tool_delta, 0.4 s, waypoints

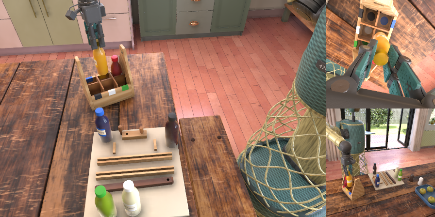R -250 496 839, 0 100 0, -47 0 88, 24. Camera 741, 0 71 70, 100 0 0

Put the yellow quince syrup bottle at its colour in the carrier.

R499499539499501501497
